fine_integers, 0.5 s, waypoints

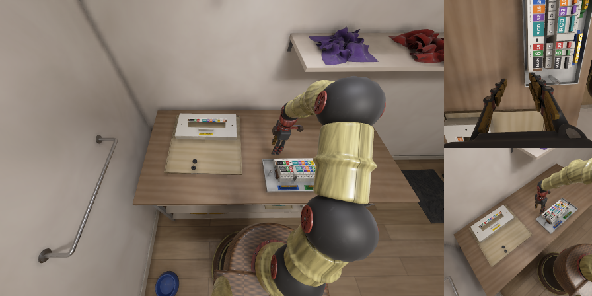R 605 -61 944, -1 0 -100, -100 -8 1, 56. Base. Camera 49 196 1759, 54 4 -84, 8 -100 0
60481,-6102,94384,22979,-21291,-128,5573,0,0,0

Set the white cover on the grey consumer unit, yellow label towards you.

67200,12983,94103,22966,-21465,-143,5573,-11,5,1
